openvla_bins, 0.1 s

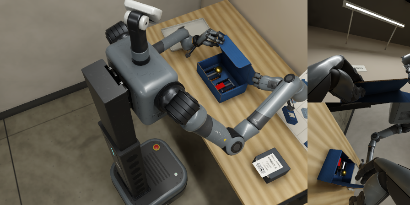R 526 -101 1450, 17 -29 94, -98 -13 13, 40, tips 17 18 123, 26 75 125, 6 75 124, -15 76 121. L 353 -315 1588, 89 36 -29, 5 55 83, 5, tips 15 -33 124, 24 -52 125, 6 -57 123, -14 -43 57. Base. Camera 2219, -5 -54 -84

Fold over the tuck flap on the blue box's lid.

128 128 128 128 128 128 107 128 128 128 128 128 128 128 128 128 128 128 128 119 122 127 125 121 132 82 128 133 128 129 118 127 128 123 128 128 128 130 128 128 128
